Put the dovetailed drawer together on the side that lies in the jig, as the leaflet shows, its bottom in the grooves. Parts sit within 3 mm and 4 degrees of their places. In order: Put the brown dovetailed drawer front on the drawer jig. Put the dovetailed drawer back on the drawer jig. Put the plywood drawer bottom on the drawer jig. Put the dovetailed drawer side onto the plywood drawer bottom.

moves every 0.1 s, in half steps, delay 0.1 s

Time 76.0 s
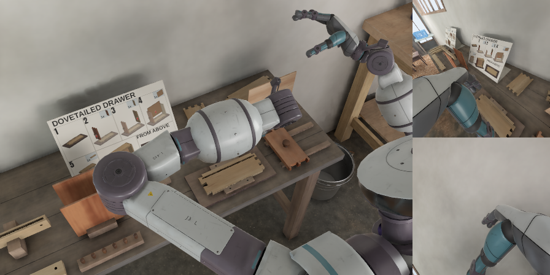C552 R571697507402498482484468593119t521486652i530630654m506630655e686785429 L522748445512595530599486503104t522504653i530380655m506379654e445691369

L575556550479488504500e603428607
L575560550477486503500e613434602
Re502496497 L574558552476484502500e623440594
L574556552476484502500e617478588
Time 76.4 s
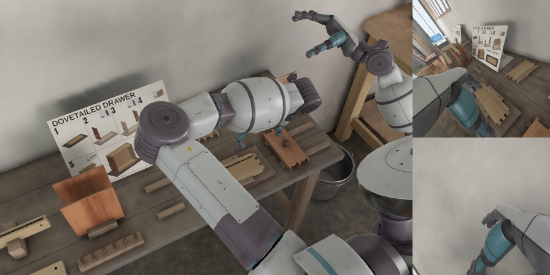C552 R571697507402498482484468593119t521486652i530630654m506630655e686786429 L538762455507599514598491516104t522504653i530380655m506379654e467676392

L573564549476482502500e603532581
L571562553477482500500e600556575
L570562554475480499500e591580565
L568560551474480496500e588592556
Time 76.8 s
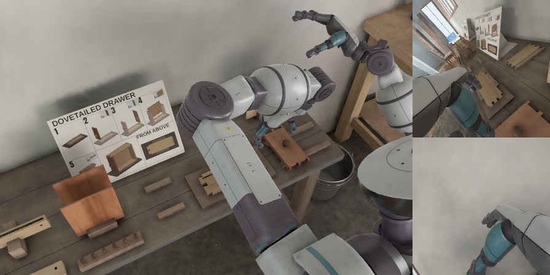C552 R571697507402498482484468593119t521486652i530630654m506630655e686785429 L552774464505600498596496529104t522504653i530380655m506379654e492679410

L563564546473482495500e581618547
L547548538479486496500e562606529
L531542522485490498500e546578516
L514518511494494499500
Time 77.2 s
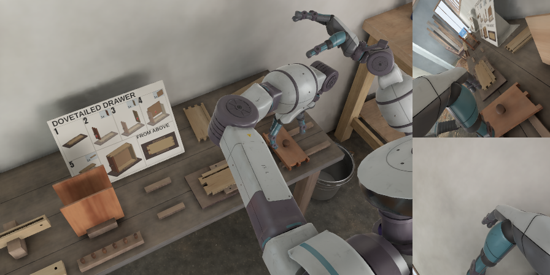C552 R571697507402498482484468593119t521486652i530630654m506630655e686785429 L566787474509597477590501543104t522504653i530380655m506379654e510702421

L504510500
hold
hold
hold
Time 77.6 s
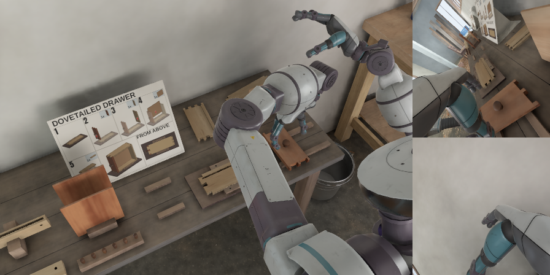C552 R571697507402498482484468593119t521486652i530630654m506630655e686785429 L567788475510596476590502544104t522504653i530380655m506379654e513706422

hold
L500520507500502500500
L502542513e513538501
L502552513500502500500e513550501
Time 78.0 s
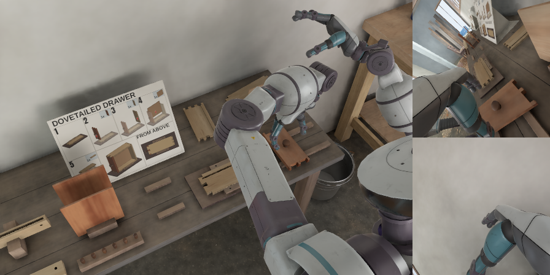C552 R571697507402498482484468593119t521486652i530630654m506630655e686785429 L568791476510596476590502544104t522504653i530380655m506379654e514707422

L501550510502502501500e510542499
L501544505e507540497
L502538501e503538495
L500536500
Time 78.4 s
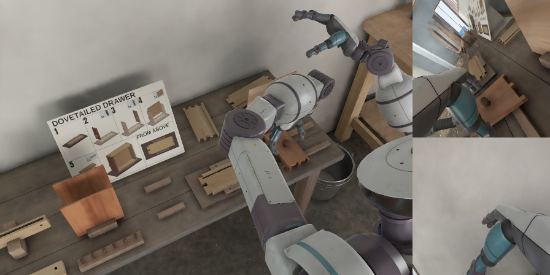C552 R571697507402498482484468593119t521486652i530630654m506630655e686785429 L568800478510596476590502543104t522504653i530380655m506379654e517717422

L498532499
L498520499
L500508500
hold
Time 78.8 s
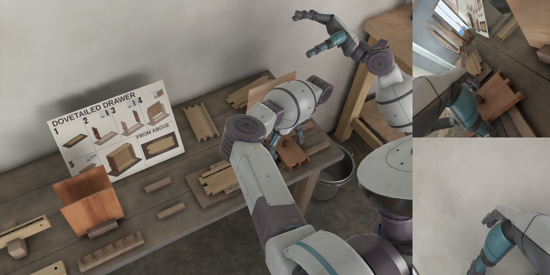C552 R571697507402498482484468593119t521486652i530630654m506630655e686785429 L568807478510597476590502543104t522504653i530380655m506379654e518722421

hold
Lt500497500m500502500
L500502500t500493500i500503499m500505500e498510496
Lt500490500i500507499m500508500e498512496
Lt499490500i500509500m500510500
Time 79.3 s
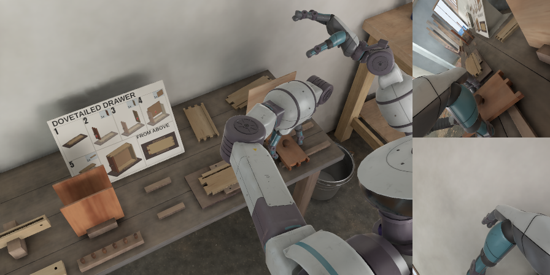C552 R571697507402498482484468593119t521486652i530630654m506630655e686785429 L568807478510597476590502543096t522499653i530383655m506383654e518723421

Lt499489500i500510500m500511500
Lt500498500i500502500m499500500
Lt500487501i500507501m500502500
Lt501474499i500514500m500506499
Lt502465497i500521500m500511499
Lt502467497
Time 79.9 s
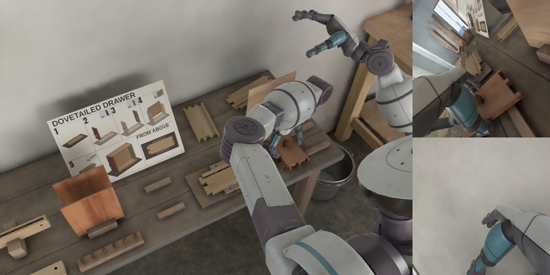C552 R571697507402498482484468593119t521486652i530630654m506630655e686785429 L568807478510597476590502543086t521494653i530388655m506388655e517723421

Lt502467497i499522499m500512499
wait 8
L500498500
L500492500
L500484500
L500476500e496476502
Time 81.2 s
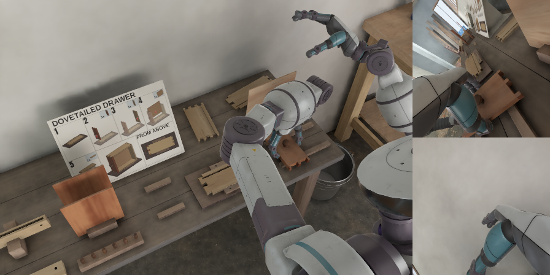C552 R571697507402498482484468593119t521486652i530630654m506630655e686785429 L568807478510597476590501543084t522493653i529389654m505389654e517723421

L500468500e495466504
L500452500e495454504
L500440500e493446503
L500436500e495444504
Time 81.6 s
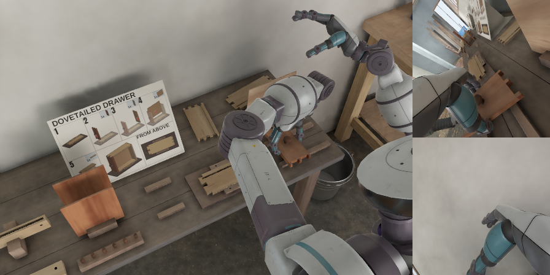C552 R571697507402498482484468593119t521486652i530630654m506630655e686785429 L568800477510597476590502543084t522493653i529389654m505389654e516717422

L500450500e496454502
L499470502e499472502
L500490500
hold
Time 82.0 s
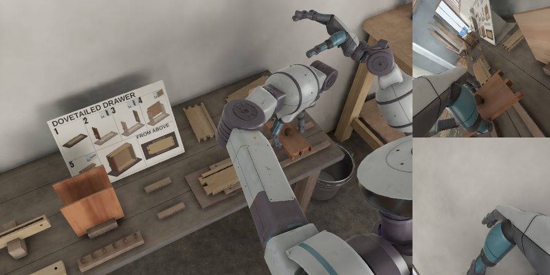C552 R571697507402498482484468593119t521486652i530630654m506630655e686785429 L568789477510597477590502543084t522493653i529389654m505389654e515707422

hold
L498496499507506497500e479506492
L493492496513512494500e457510486
L482488491518516490500e439498481
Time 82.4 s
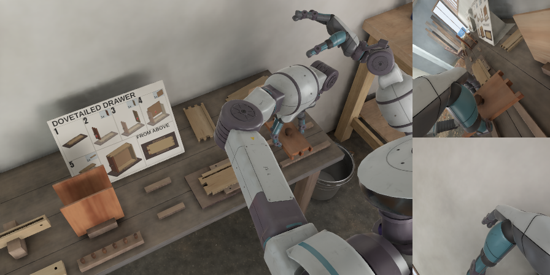C552 R571697507402498482484468593119t521486652i530630654m506630655e686785429 L568789477510597479592499540084t522493653i529389654m505389654e514708422

L473486486522518487500
L464484485524520487500
L458484484525522485500
L453486481524522484500
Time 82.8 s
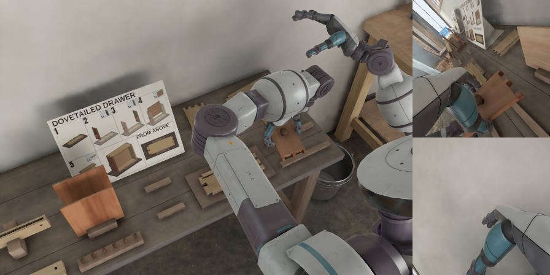C552 R571697507402498482484468593119t521486652i530630654m506630655e686785429 L562786475517598493596485525084t522493653i529389654m505389654e498705416

L450486479524520484500
L447486479524520484500
L445488478523520481500e404492427
L444488477525520482500e403494417
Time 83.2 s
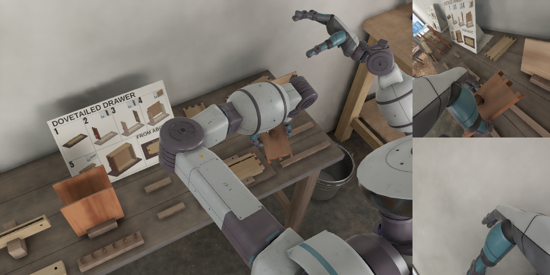C552 R571697507402498482484468593119t521486652i530630654m506630655e686785429 L551784472529595507595471505084t522493653i529389654m505389654e476703403

L443488475525520482500e405502409
L441490473525518482500e409510403
L439490472527518483500e414514396
L439492472528518484500e421516391
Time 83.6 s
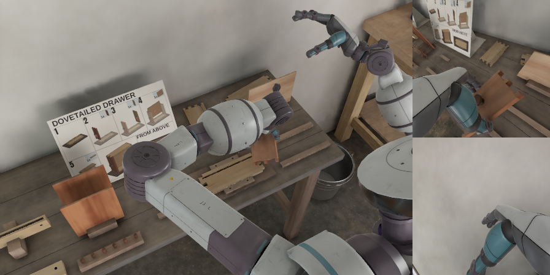C552 R571697507402498482484468593119t521486652i530630654m506630655e686785429 L540781467543588519590460485084t522493653i529389654m505389654e456703385

L441492473528518484500
L442492472528516484500
L441496471528516484500
L441496471530516485500e451524374
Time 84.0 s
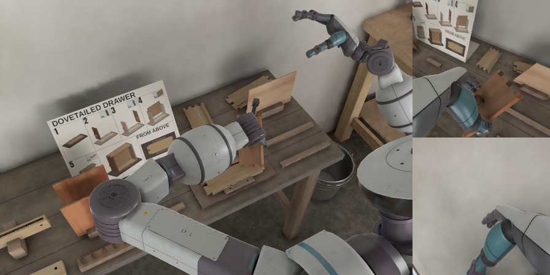C552 R571697507402498482484468593119t521486652i530630654m506630655e686785429 L528779462555578530582455464084t522493653i529389654m505389654e440707360

L441498471530516485500e459520374
L443498470532514487500e467522377
L443500470532514487500
L445500471531514488500
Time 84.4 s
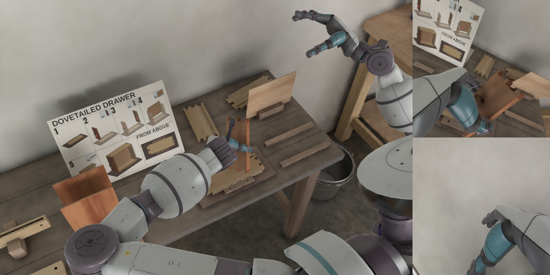C552 R571697507402498482484468593119t521486652i530630654m506630655e686785429 L518778457565566538573457447084t521493653i529389654m505389654e431712334

L445500471532514489500
L446504469532514489500
L448504470532514489500
L448504473533514492500
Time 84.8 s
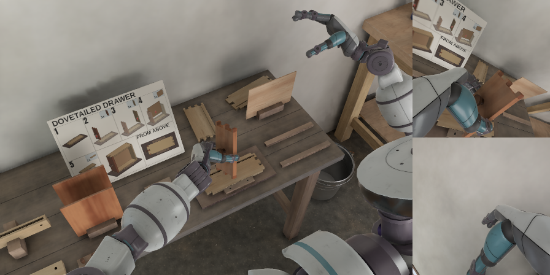C552 R571697507402498482484468593119t521486652i530630654m506630655e686785429 L506777450575549543562468428084t521493653i529389654m505389654e428716311

L448506473533514492500
L451508473533514492500
L454510472533514492500
L457514471532514494500e512540461
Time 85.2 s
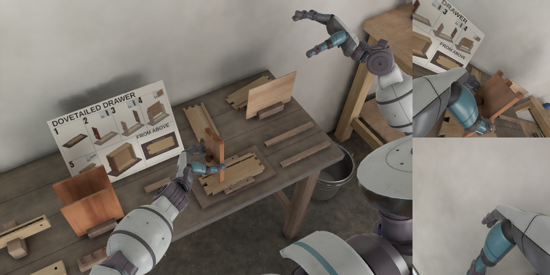C552 R571697507402498482484468593119t521486652i530630654m506630655e686785429 L496777444583534545552484416084t521493653i529389654m505389654e429720297

L456518473528514496500e512540465
L462526477520508498500e510534476
L474532482510502499500
L487520490504498500500
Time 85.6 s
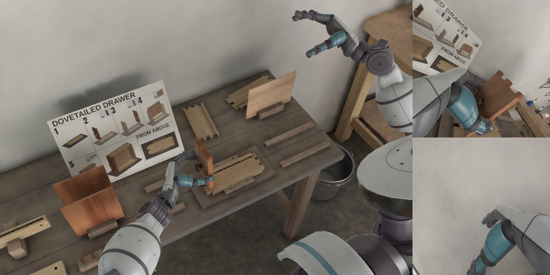C552 R571697507402498482484468593119t521486652i530630654m506630655e686785429 L488781439587525543545498411084t521493653i529389654m505389654e431727289

hold
hold
hold
hold
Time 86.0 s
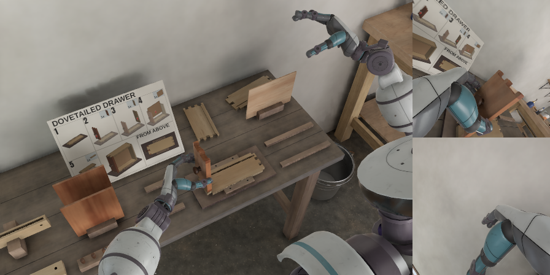C552 R571697507402498482484468593119t521486652i530630654m506630655e686785429 L487783438586525544545500411084t521493653i529389654m505389654e432729288

hold
L503510499500502500500
L505520499
L503516499
hold
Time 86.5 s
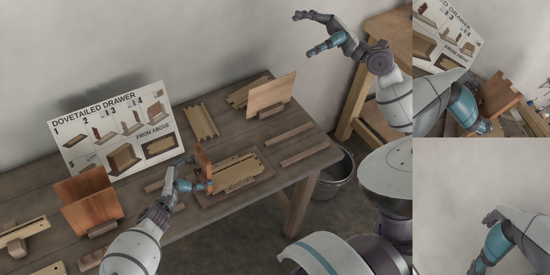C552 R571697507402498482484468593119t521486652i530630654m506630655e686785429 L487785438587525543545500411084t521493653i529389654m505389654e432730289

hold
hold
L503502499501500503500
L503506499
L501508498
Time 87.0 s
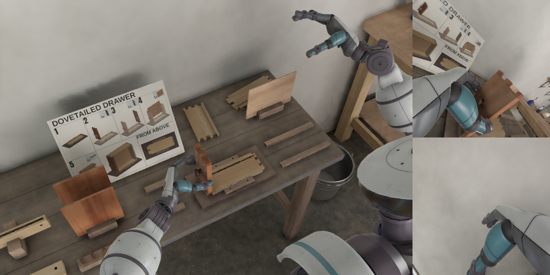C552 R571697507402498482484468593119t521486652i530630654m506630655e686785429 L488786438586526543545501411084t521493653i529389654m505389654e432730289

L501510498
L500512500
L500512500
L498512499
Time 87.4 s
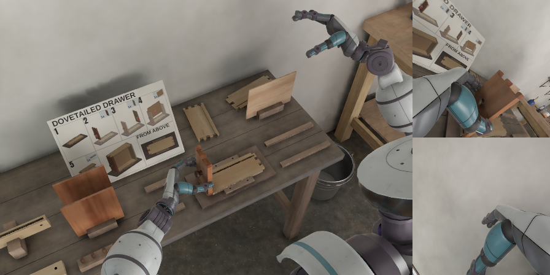C552 R571697507402498482484468593119t521486652i530630654m506630655e686785429 L488789438586526543545501411084t521493653i529389654m505389654e432732289

L500510500
L500506500
hold
Lt500467496m501511499
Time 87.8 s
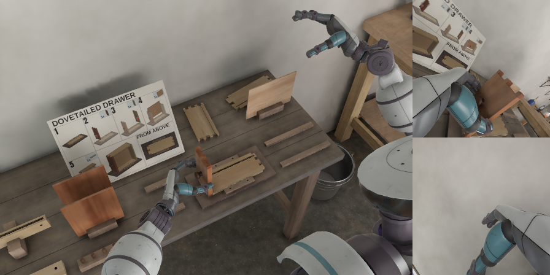C552 R571697507402498482484468593119t521486652i530630654m506630655e686785429 L487790438586525543545501410084t522493653i530389654m506389654e432733289

hold
Lt500475498i500516500m500508499
Lt500492500i500505500m500503500
L500502500t500501500i499500500m499500500
L500500500i499499500m500499500
hold
Lt500500501i500499500m500499500
Lt500502500i500497500m500497500
Lt500507500i500493500m500493500
Lt499510500i500491500m500491500
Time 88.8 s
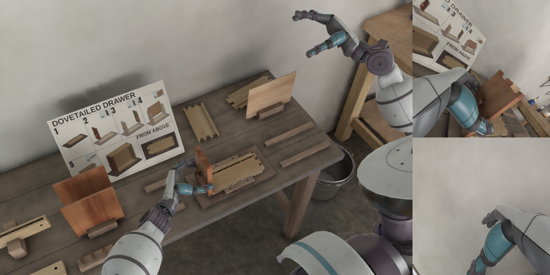C552 R571697507402498482484468593119t521486652i530630654m506630655e686785429 L487790438586526543545501411090t522497654i529386654m506386654e432733289

Lt499509500i500493500m500492500
L497500498m500496500
L480496490m500499500
L461490479499498502500
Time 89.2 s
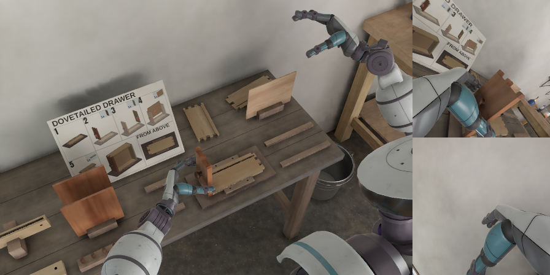C552 R571697507402498482484468593119t521486652i530630654m506630655e686785429 L487790437586525543545501411111t521507653i530377654m506376654e432733289

L450480470493494503500
L454472467487488506500
L473460472480482509500
L494456475477480511500
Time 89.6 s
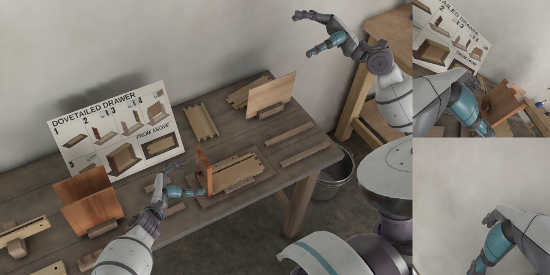C552 R571697507402498482484468593119t521486652i530630654m506630655e686785429 L478787432584530546549498413111t521507653i530377654m506376654e432724282

L505460484479482511500
L508468491486486508500
L511474493487488506500
L512472491487488506500
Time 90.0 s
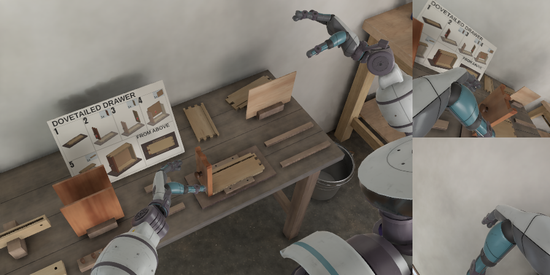C552 R571697507402498482484468593119t521486652i530630654m506630655e686785429 L477778428573543552562489422111t521508653i530377654m506376654e432713275

L520460491483486508500
L530450490478480513500
L535444493475478515500
L537444497473478514500
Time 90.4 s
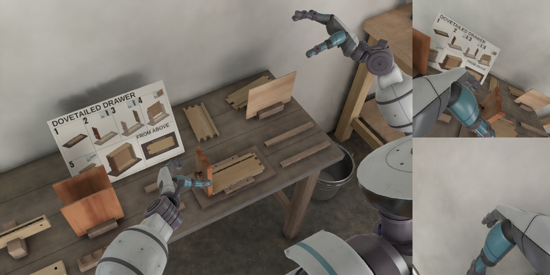C552 R571697507402498482484468593119t521486652i530630654m506630655e686785429 L481769426562555555573484433111t521507653i530377654m506376654e432707273

L537446504474478512500e488496547
L537448509476476513500e483494570
L538454514476476513500e481486596
L536452522476476513500e482474618
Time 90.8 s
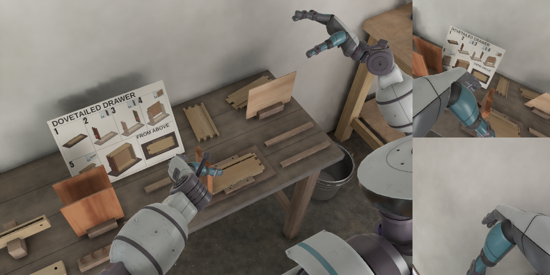C552 R571697507402498482484468593119t521486652i530630654m506630655e686785429 L488759426547571553585481451111t521507653i530377654m506376654e430705281

L536458529474476512500
L534464537474476512500
L530470547474476512500
L526474553474476512500
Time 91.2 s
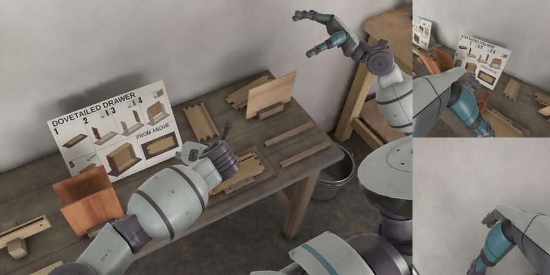C552 R571697507402498482484468593119t521486652i530630654m506630655e686785429 L494751431531583547594482471111t521507653i530377654m506376654e427699308

L524482564474476512500e529450660
L521490574474474512500e541442659
L515500587474474512500e552460656
L509508597475474510500e559476646
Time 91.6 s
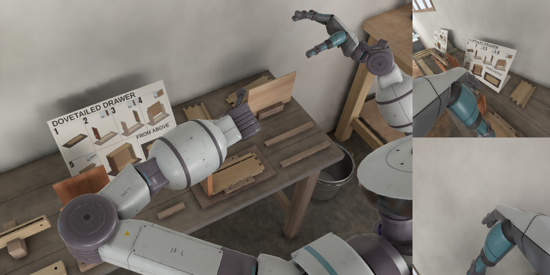C552 R571697507402498482484468593119t521486652i530630654m506630655e686785429 L497748444515592535599487493111t521507653i530377654m506376654e433689341

L503524603476474509500e565492638
L498530607479476508500e566496622
L493538604481480505500e571496611
L490542601484482504500e574490601
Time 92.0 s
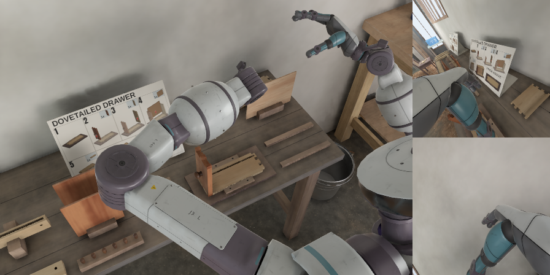C552 R571697507402498482484468593119t521486652i530630654m506630655e686785429 L497752463505598521599492511111t521507653i530377654m506376654e446686369

L489546599485482505500e578486595
L487554598488484504500e579506590
L485558594488486504500e575530581
L484564588488486504500e577548577
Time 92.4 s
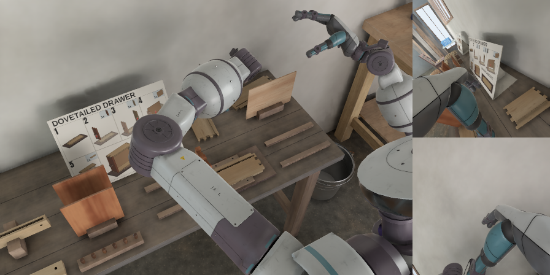C552 R571697507402498482484468593119t521486652i530630654m506630655e686785429 L493763486500600507597498526111t521507653i530377654m506376654e463685390

L484570584491486504500e582556576
L486578581492488502500e587562569
L488584570496494502500e578564557
L490588555502498501500e559564538
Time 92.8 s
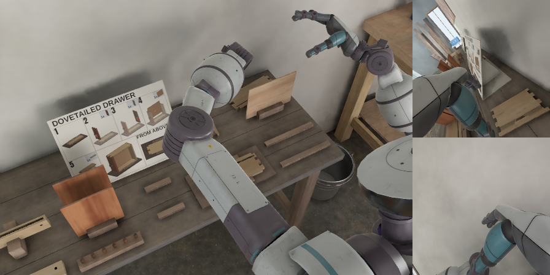C552 R571697507402498482484468593119t521486652i530630654m506630655e686785429 L490778503498600497593503535111t521507653i530377654m506376654e481696406

L493582535
L496566518504502500500
L499544506
hold
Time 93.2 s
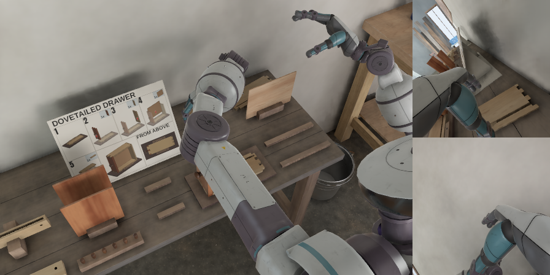C552 R571697507402498482484468593119t521486652i530630654m506630655e686785429 L488793509498600498593502535111t521507653i530377654m506376654e491707412

L501504503
hold
L502504501t500499500i500502500m500501500
L500518500i500501500
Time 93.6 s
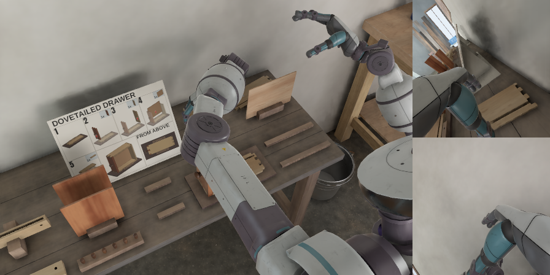C552 R571697507402498482484468593119t521486652i530630654m506630655e686785429 L488794510498600499594502535110t521507653i530377654m506376654e491709412

L501536498503502499500t500492501i500505501m500503500
L503550499t500498500i500502500
L502552501t500496500i500503500e511524502
L502544501t500502499i500499499
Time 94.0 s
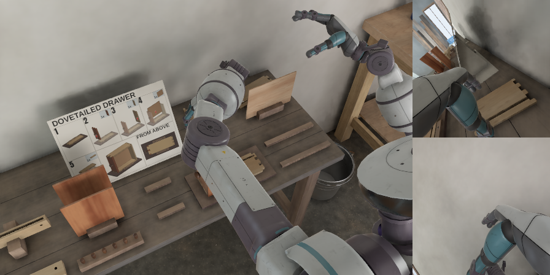C552 R571697507402498482484468593119t521486652i530630654m506630655e686785429 L489802509499600500594501534102t521503654i529381655m506379654e491713412

L500536500i500499500
L500532500
L500528500
L501518498
